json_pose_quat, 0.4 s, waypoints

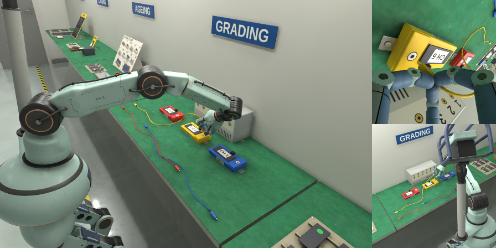R 608 -64 84, -2 72 -69, -4 69 72, 2, tips 0 -9 129, 9 3 133, -9 3 133. Base. Camera -28 -858 686, 48 72 -50, 84 -55 2
{"arm": {"position": [0.608, -0.064, 0.084], "rotation": [0.001, 0.022, -0.920, -0.391], "gripper": 0.002, "thumb": [0.000, -0.009, 0.129], "index": [0.009, 0.003, 0.133], "middle": [-0.009, 0.003, 0.133]}, "base": [0.000, 0.000, 0.000]}

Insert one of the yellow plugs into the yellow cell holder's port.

{"arm": {"position": [0.610, -0.066, 0.066], "rotation": [-0.002, 0.024, -0.921, -0.388], "gripper": 0.000, "thumb": [0.000, -0.009, 0.130], "index": [0.002, 0.001, 0.128], "middle": [-0.002, 0.001, 0.128]}}
